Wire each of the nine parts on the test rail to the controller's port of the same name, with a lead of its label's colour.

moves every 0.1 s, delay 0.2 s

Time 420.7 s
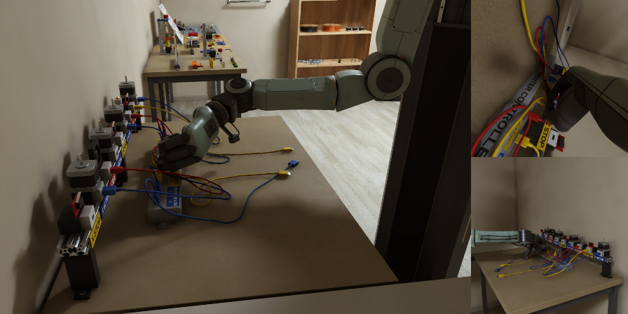C525 R457589440408538490512503401000t523547628i525563631m508552585r487549575e587548468

R501513501t501508496i502490494
hold
Rt501508496i501489494m500500499
Rt500509495i499488493
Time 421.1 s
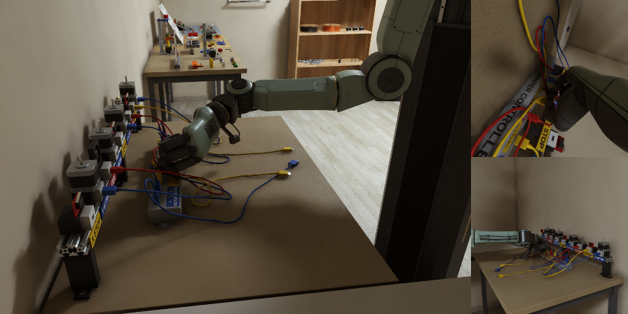C525 R457589439408538490512503401000t524548627i528564631m508552584r487549574e587548468

Rr500500499
R500513502
R500506501t500505497i500492495m500500501r500500501
R499499501t499497500i498502498m500500504r500499504
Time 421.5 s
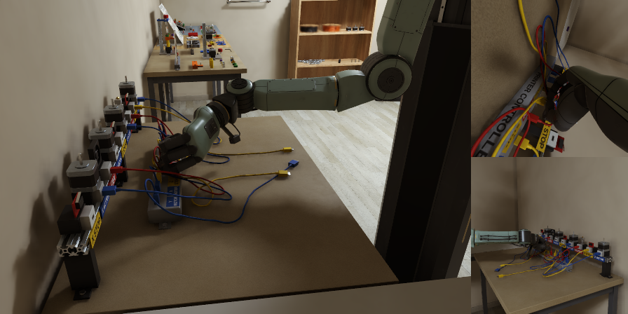C525 R457589439408538490512503401000t523548627i527564631m508552583r487549574e588548468

R498497501t499491501i498509500m499500506r500499506
R499496502t499490502i497511500
R502495501t500492502i498510501
R505495500t500497500i498506500m500500501
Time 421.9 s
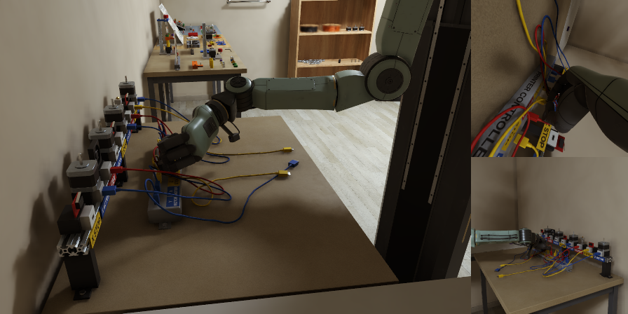C525 R456588440409539490512503401000t522543628i525569630m508552588r487548578e588548468

R510491500i500501500
R515486499i500498500
R518485495
R517487492
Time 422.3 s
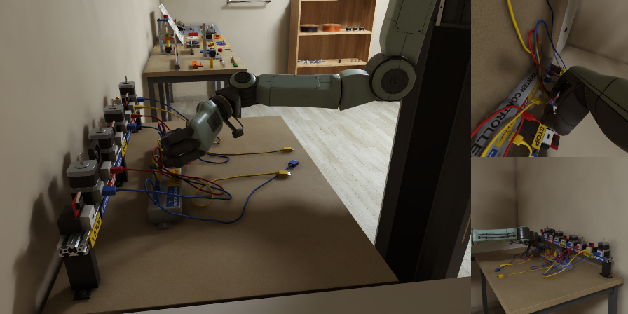C525 R460585440408539490512503401007t522538628i523576630m508552589r487548580e590548468

R512492493
R506495495
R503498497
hold
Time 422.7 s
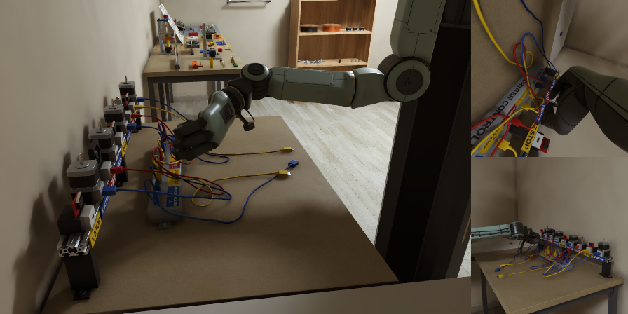C525 R466580437408539490512503401006t522538628i524575631m508552589r487548580e598549467

hold
hold
R500501494
R500502487
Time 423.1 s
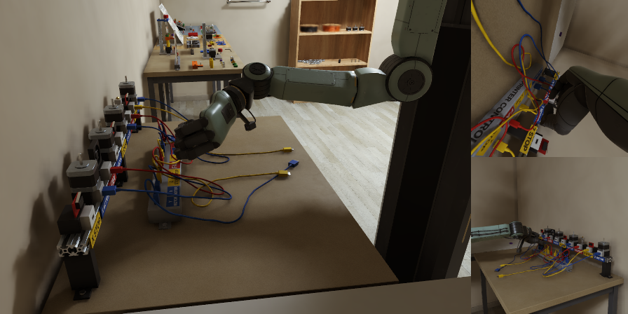C525 R467579436408539490512503401006t522538628i524575631m508552589r487548580e599549467

R500505479
R499507473
R493509471
R487511473
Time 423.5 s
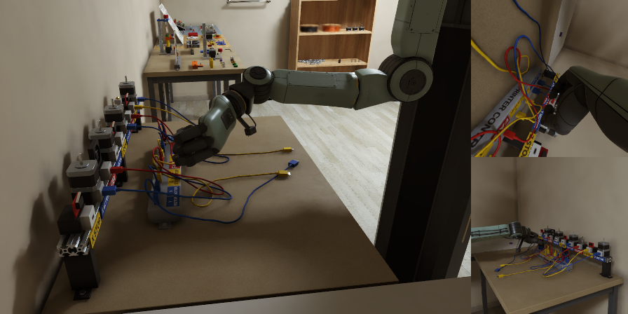C525 R467581430408539490512503401006t522538628i524575631m508552589r487548580e599549467

R484513481
R485514490
R490510496
R495505499
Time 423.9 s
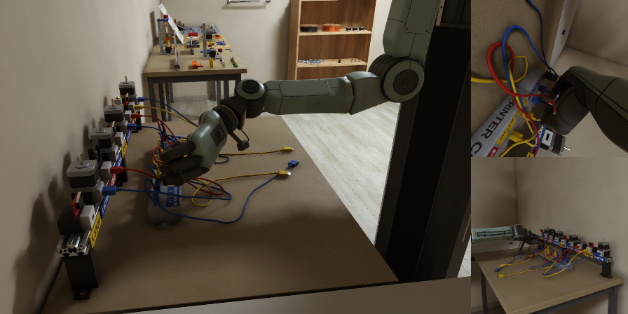C525 R461586420408539490512503401006t522538628i524575631m508552589r487548580e593549466

R498502500
hold
hold
hold
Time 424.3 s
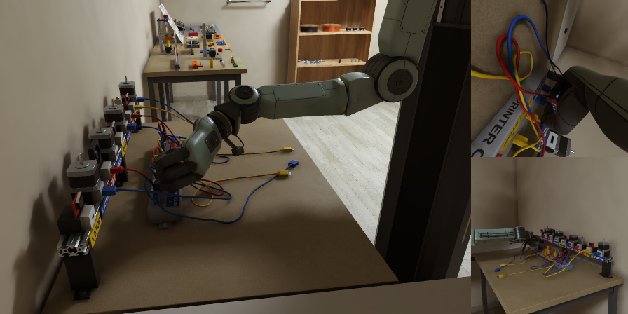C525 R459588419408539490512503401006t522538628i524575631m508552589r487548580e590548465

R499500501
R499500502i500498500
R499500502t500503500i501495500
Rt500504500
Ri501495500
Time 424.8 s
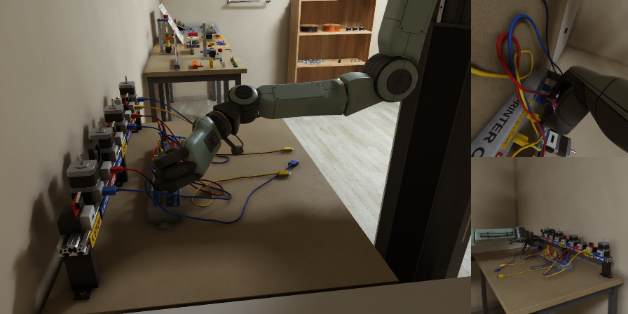C525 R459588419408539490512503401006t522538628i524574631m508552589r487548580e589548465

Rt500503500i500495500
Rt500503500i500495500
Rt500503501i500495500
Rt500504500i501495499
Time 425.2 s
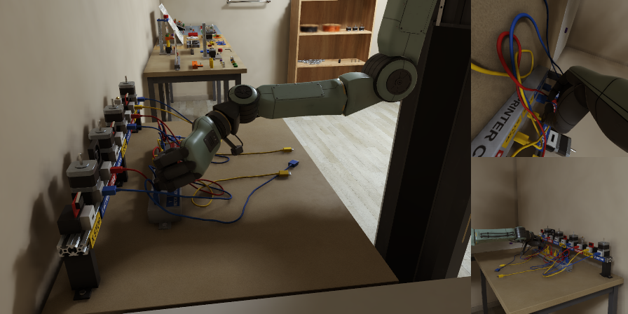C525 R458588419408539490512503401000t522542628i525568631m508552589r487548580e589548465

Rt500504500i500498499
R500501500t500504500i500500499
R500503500t500505500
R501504501t501503498i501495498
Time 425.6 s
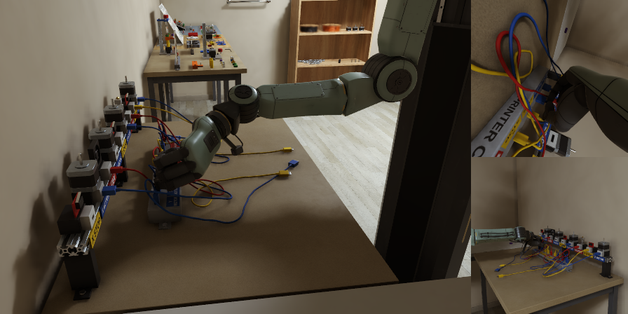C525 R458588419408539490512503401000t522546629i525564631m508552589r487548580e589548465

R501504501m500500498r500500498
R501505500501499499500t502503498
R500506501t502504497i501494497m500500497r500501497
R500507501t502505497i501494497
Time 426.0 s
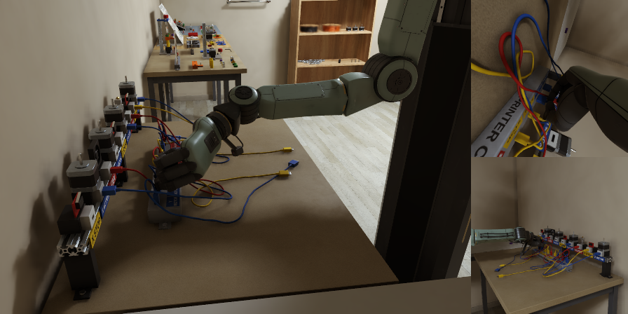C525 R459589420408539490512503401000t521547629i525565631m508552589r487548579e589548465

R501508501i501493497m500500498
R501508501t502506497i501492496r500500499
R501509502t502507497m500500498
Ri502491496r500500499
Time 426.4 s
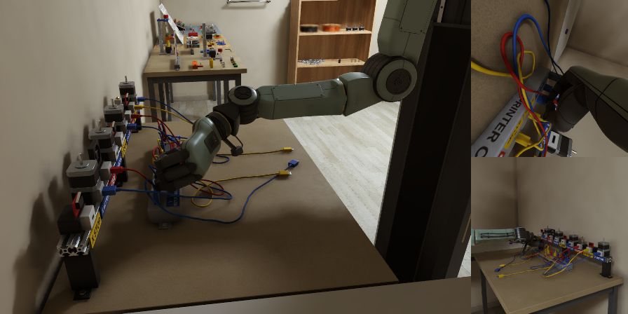C525 R459589419408539489513504401000t521547628i525565631m508552586r487549576e589548465

Rt502508496i502491495r500500499
R501510501i502490495
Rt503509495i502489494m500500499r500500499
R501509501
R501504501t502504497i501494496m500500501r500500501
R500500500t502497499i500503498m500500503r500499503
R500499500500500500500t501491500i499509499m500499504r500499505
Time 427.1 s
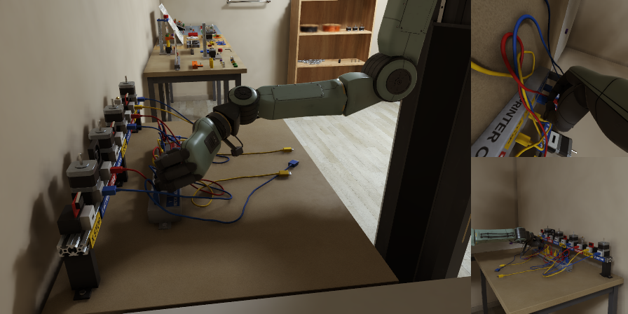C525 R459589419409539489513503401000t521547628i525565631m508552583r487549574e589548465

R501498500t501490501i499510500m500499504
R502496500t500493501i499508501m500500503
R504494500t500498501i499503501m500501502
R510489501
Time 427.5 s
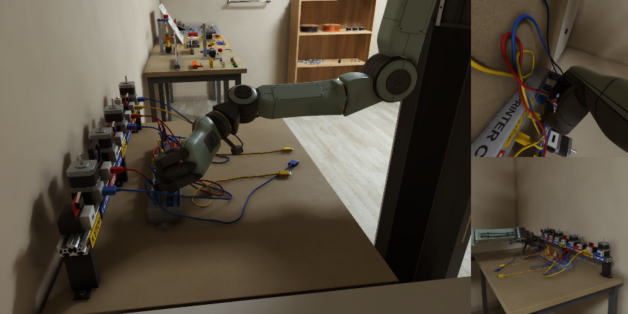C525 R459588420409539489513503401005t522539628i524574630m508551588r487548579e589548466

R516482502i500499500
R521478505
R523477508
R518483507
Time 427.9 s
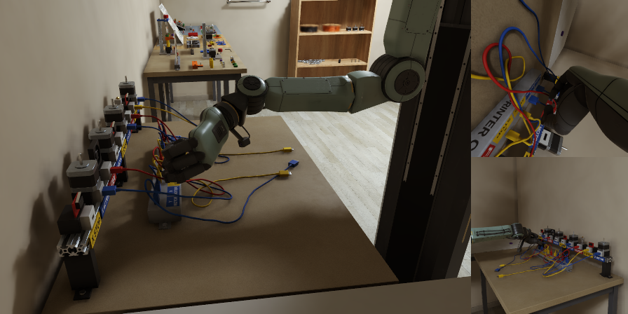C525 R464582420409539489513504401007t522538629i524575631m508552590r487548580e594549466

R510490504
R504496502
hold
R500500500
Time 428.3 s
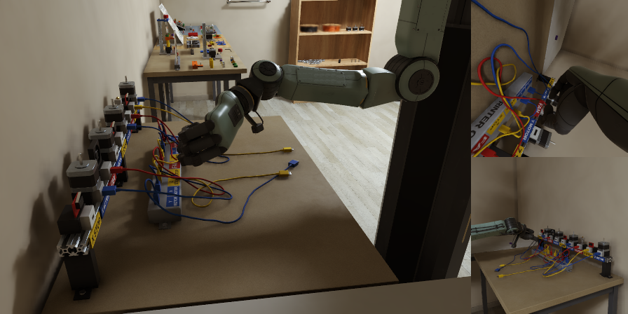C525 R471576423409539489513504401007t522538629i524575631m508552590r487548580e602549467

hold
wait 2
R500498500
R500493500e501493500
R500486500e500485500
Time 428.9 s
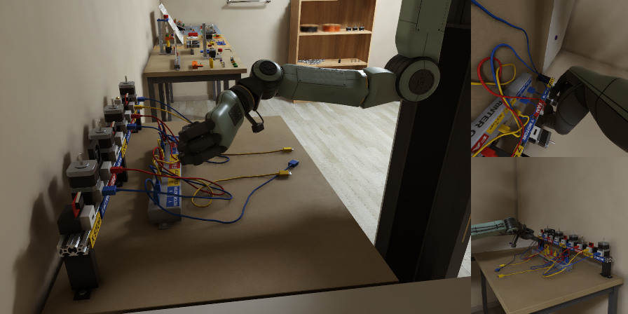C525 R471576423409539489513504401007t522538629i524575631m508552590r487548580e603549467

R500479500e500480500
R500475500e500479500
R500475500e500479500
R500477500e500480500
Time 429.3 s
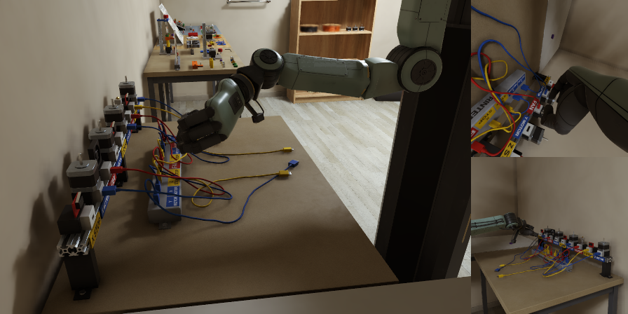C525 R471568423409539489513503401007t522538629i524575631m508552590r487548580e603543467

R500480500e500480500
R500481500e500480500
R500481500e500480500
R500481500e500480500
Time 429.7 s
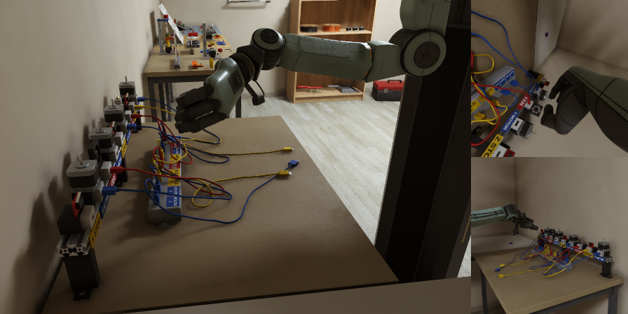C525 R471558423409539489513504401007t522538629i524575631m508552590r487548580e603534467

R500481500e500480500
R500481500e501480500
R500485500e501480500
R500492500e501485500
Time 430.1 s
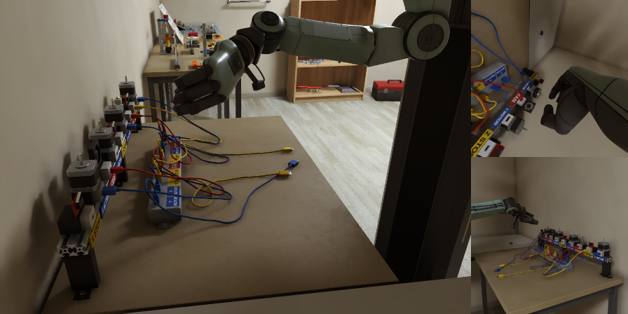C525 R471549423409539489513504401007t522538629i524575631m508552590r487548580e603525467

R500497500
hold
hold
hold
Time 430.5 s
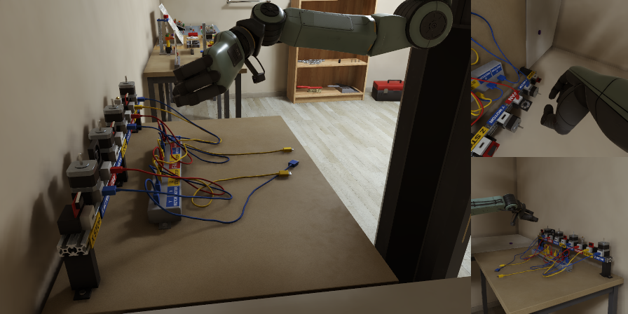C525 R471546423409539489513504401007t522538629i524575631m508552590r487548580e603519467

R504503505500500497500t500499499i500501500
R509508511501500493500
R515513517502500489500
R521518523502499484500
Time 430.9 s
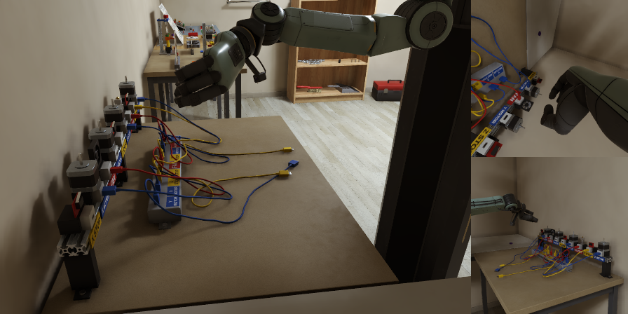C525 R472547424410542489513503401007t522538629i524575631m508552590r487548580e603519467

R526524529502499479500
R529528534503499475500
R530529536504499473500
R530530537505499472500
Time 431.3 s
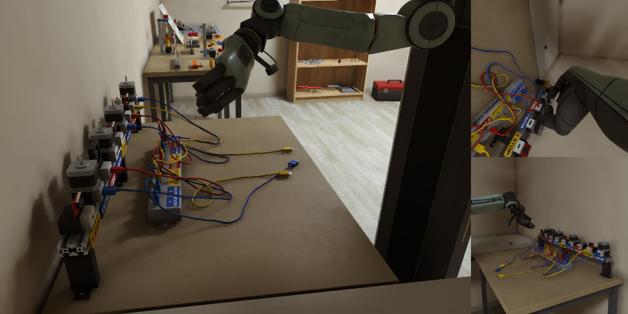C525 R483557435424564490516503401008t522537628i524576631m508552590r487548580e604519467

R530530537505499471500
R530530536505499471500
R530530536505499471500
R531531536505498471500
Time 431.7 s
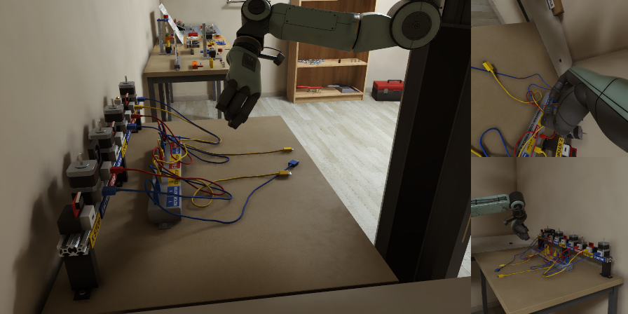C525 R498572452456590493519502402008t522537628i524576631m508552590r487548580e598519467

R531531537505498472500
R530531536505499472500
R529529534505499474500
R527526531505499477500
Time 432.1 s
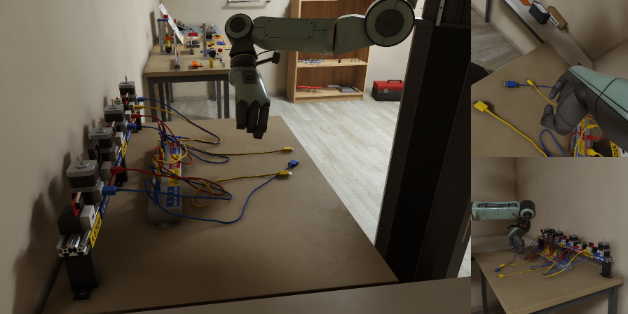C525 R513586468496600499522500402008t522537628i524576631m508552590r487548580e586518471

R522521525505499481500
R517516519505499486500
R511509511503500492500
R505504505502500496500
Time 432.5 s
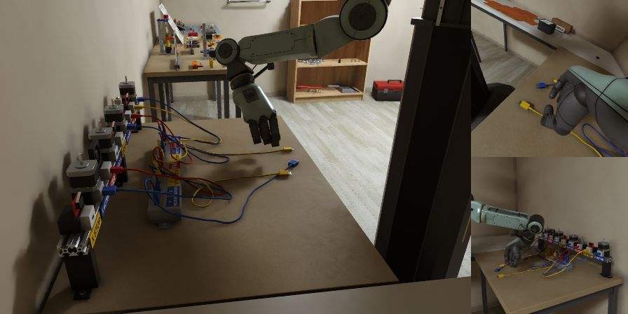C525 R525596481528596505522499403008t522537628i524576631m508552590r487548580e574516477

R502501502
hold
R500501500
hold
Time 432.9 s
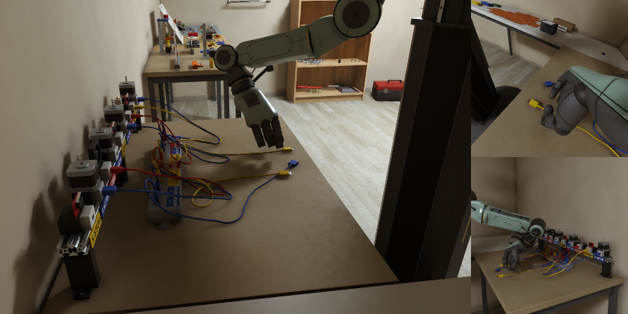C525 R528598483533594508523500403008t522537628i524576631m508552590r487548580e571515478

R500500500
hold
hold
R506502502500502500500
R511505505500505499500
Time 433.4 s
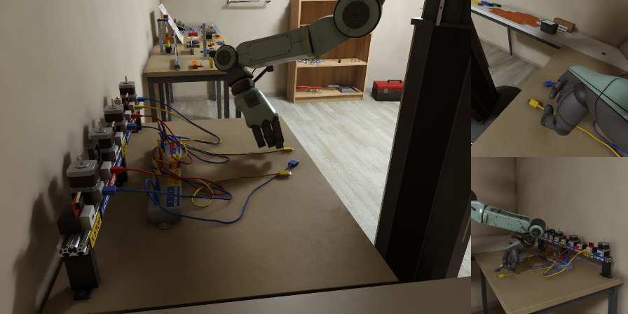C525 R528598483533594508523500403008t522537628i524576631m508552590r487548580e571515478

R514506506500506499500
R513506505500505500500
R510510503
R506512501500501500500t500501500i500498500
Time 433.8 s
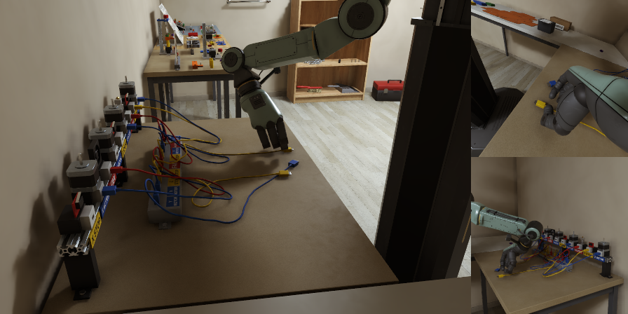C525 R533600485534594505516500401008t522537628i524576631m508552590r487548580e574515478

R502510500t500505500i500495500
R500506500
Ri501495500
Rt500502500i501495500
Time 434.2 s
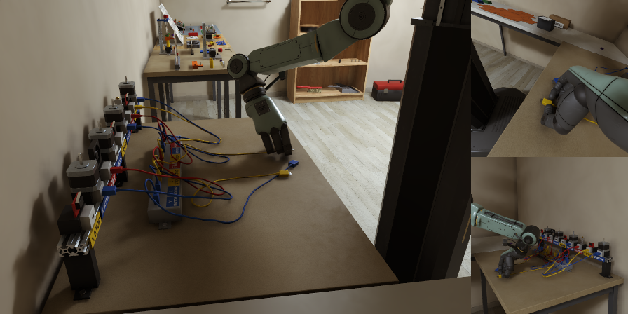C525 R535605486534594505514500401004t522540628i524573631m508552590r487548580e576516479

Rt501501499i501496498
Rt502510494i502489493m500500497r500501497
Rt502518489i503483488m500499496r500500496
Rt503520489i504481488m500500496
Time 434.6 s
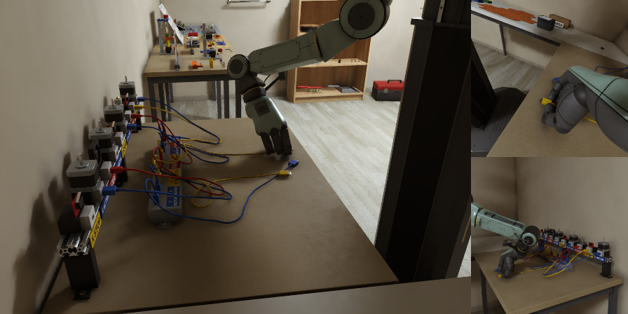C525 R535605486534594505514500401001t522541628i525569631m508552590r487548579e575516479

Rt503521489i504479487m500500496r500500497
Ri503479487m500500496r500500497
Rm500500496r500500497
Rm500500496r500501497
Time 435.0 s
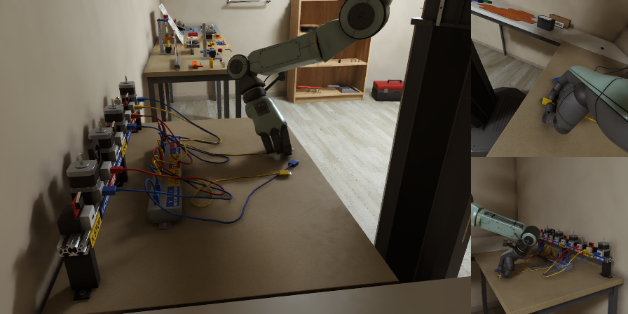C525 R535605486534594505514500401000t522542628i524569631m508552584r487549575e575516479

Rm500500496r500501497
Rt503516491i504483490m500500498r500500498
Rt501506497i501494497m500500501r500499501
Rt500499500i500501500m500500503r500499502
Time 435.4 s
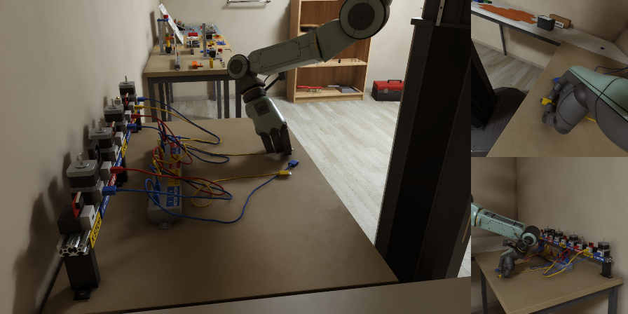C525 R535605486534594505514500401000t522542628i524569631m508552579r487549571e575516479

hold
Rt500499500i500501500m500500501
Rt500499500i500501500
Rt500499500
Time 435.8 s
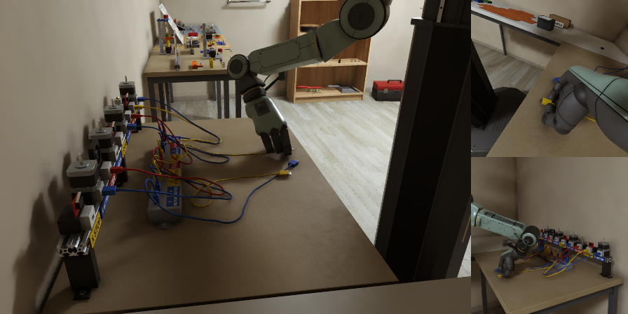C525 R535605486534594505514500401001t522541628i524570631m508552581r487548572e575516479

Rt500499500i500501500
R499501500t500502501i500497500m500500508r500500507
Rt500505501i500494500
Ri500497500
Rt501507496i502493495m500501500r500501500
Rt502515491i503485490m500500497r500500497
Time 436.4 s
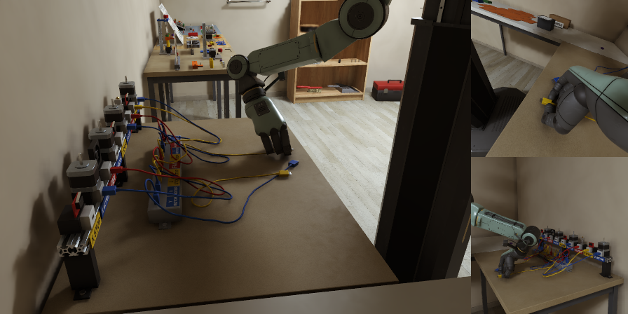C525 R535605486534594505514500401001t522541629i524570632m508552588r487548578e575516479

Rt503522487i505479485m500500496r500500496
Rt503519490i504481488m500500496
Rt502515492i503484490m500500496r500500497
Rt501511494i502488493m500500496r500500497
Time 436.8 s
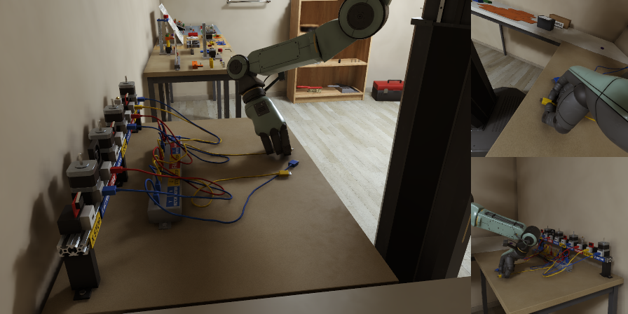C525 R535605486534594505514500401000t522542628i524569631m508552586r487548576e575516479

Rt501509496i500490494m500500496r500500497
Rm500500496r500501497
Rm500500496r500501497
hold
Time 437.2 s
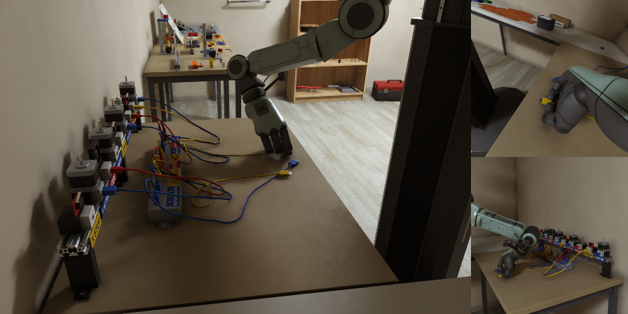C525 R535605486534594505514500401000t522542628i525569631m508552581r487548572e575516479

Rm500501498r500501498
hold
Rt502509496i501491495m500501499r499501498
R499496499501502500500t502508496i501492495r499502499
R496490498502504499500i500492496
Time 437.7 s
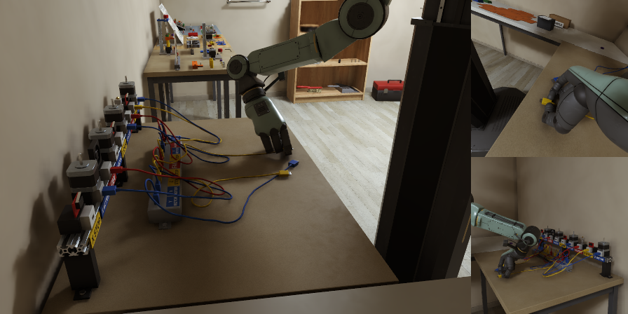C525 R535605486534594505514500401000t522542628i526569631m508553576r487550569e575516479

R492485497505508499500t501507497i500493496
R487481495507513498500
R482480492510519497500
R478481491513524497500t501509496i502491495
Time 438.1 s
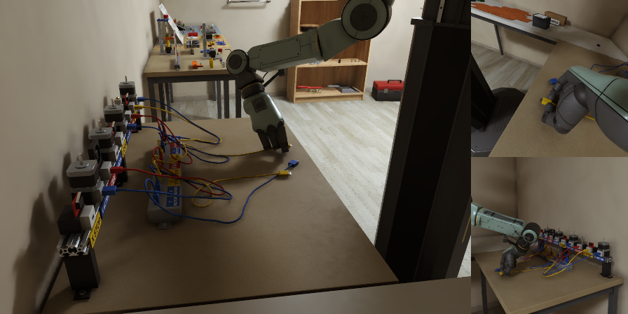C525 R533601485535593506507504400000t522542628i524569631m508554576r486552568e577516478

R476483490514527498500t501511495i502489494
R476485490515527498500t502512494i503488493
R476487490515527498500t502514493i503487492
R475489490515527499500t503515493i503485491
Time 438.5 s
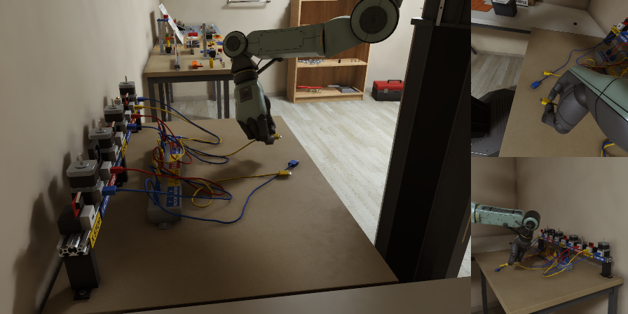C525 R524593481542590510474523406000t522542628i524569631m508554576r486552568e581517475

R476490490515527499500t502514493
R476491491514527499500t502515493i499484491
R476492491514527499500t502516492
R476492490515527499500
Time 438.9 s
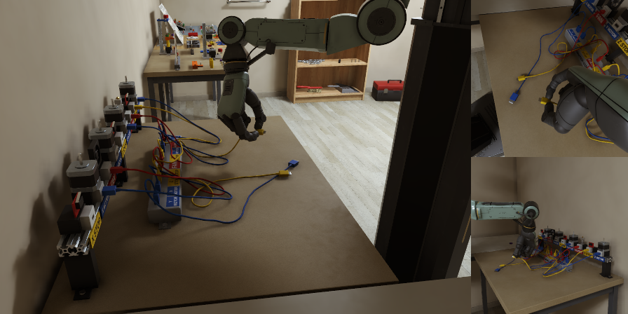C525 R513587477549586512441543432000t523543628i532568631m508554576r486552568e582518472

R476491490515527499500
R476491490514526499500
R476492490514526499500
R476492490515527498500
